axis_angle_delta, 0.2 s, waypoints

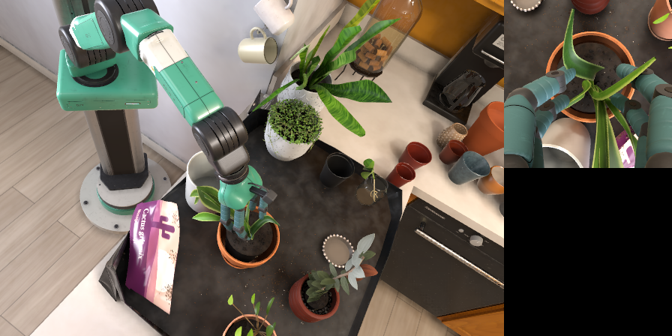R 660 347 211, 29 34 -89, 68 -73 -6, 42, tips 18 -20 150, 18 38 149, -18 34 150, -18 -30 150. Camera 916 149 891, -47 28 -84, 21 96 20

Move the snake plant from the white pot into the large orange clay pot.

position: 0.0 0.0 -0.2; rotation: -0.50 -0.43 -0.76 0.1; gripper: 2.6; thumb: 0.1 1.3 -0.4; index: 0.0 -1.2 -0.1; middle: 0.0 -0.9 -0.1; ring: 0.0 0.7 -0.1
